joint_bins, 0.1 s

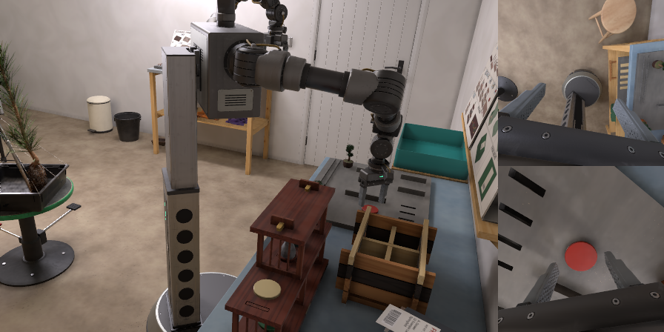R joints 87 36 -124 90 -54 -3 49, 514 -323 56, 0 0 -100, -100 -9 0, 74. L joints 149 55 -123 136 -80 34 -166, 360 360 424, 0 0 -100, 50 -87 0, 110. Torso joints 882. Base. Camera -282 -1419 732, 27 88 -40, 96 -28 4

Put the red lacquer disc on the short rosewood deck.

125 127 128 126 130 127 127 172 128 128 128 128 128 128 128 255 128 128 128 128
